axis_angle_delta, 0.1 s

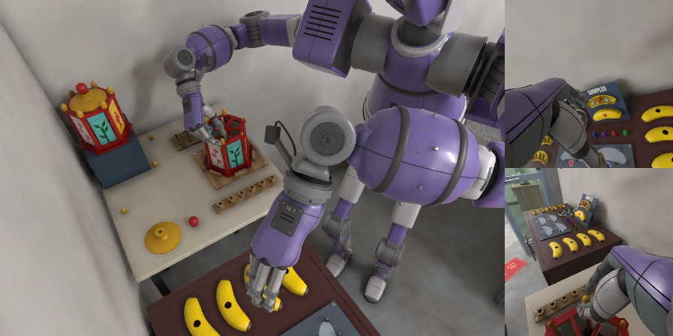R 314 -382 961, -24 50 -83, 94 33 -7, 12, tips 16 27 124, 15 63 126, 6 45 66, -10 42 58. L 605 -7 1115, 0 0 -100, -100 0 0, 96, tips 15 12 123, 21 -106 124, 4 -106 125, -13 -107 122. Base. Camera 812 148 1632, -50 -43 -75, -58 81 -8

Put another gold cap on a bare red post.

right position: 0.0 -1.9 1.0; rotation: -0.09 -0.08 -0.99 6.9; gripper: 1.7; thumb: 0.0 -0.3 0.0; index: 0.0 0.4 0.0; middle: 0.0 -0.1 0.5; ring: 0.0 -0.1 0.5
base: 0.0 0.0 0.0
